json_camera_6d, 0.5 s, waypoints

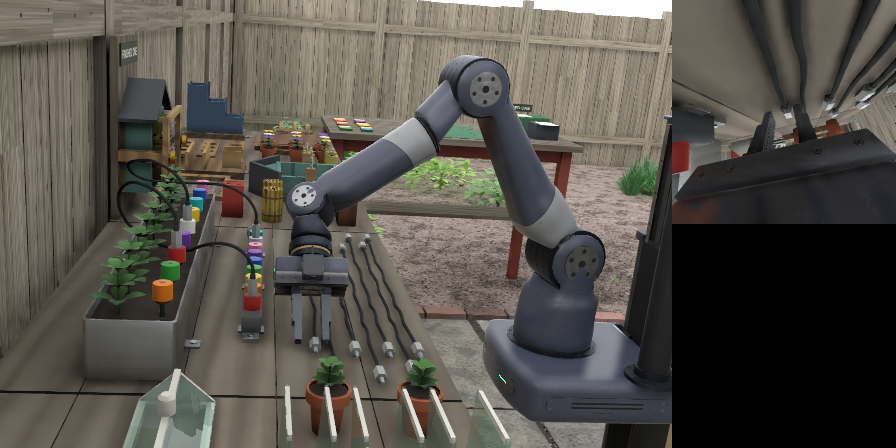R -37 166 1115, 3 87 -50, 99 4 12, 29. Base. Camera 472, 7 -96 -26
{"arm": {"position": [-0.037, 0.166, 1.115], "rotation": [-0.120, 0.500, 0.858, 0.992, 0.036, 0.117], "gripper": 0.029}, "base": [0.000, 0.000, 0.000]}

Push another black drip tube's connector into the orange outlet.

{"arm": {"position": [-0.038, 0.170, 1.116], "rotation": [-0.120, 0.500, 0.858, 0.992, 0.038, 0.117], "gripper": 0.029}, "base": [0.000, 0.000, 0.000]}
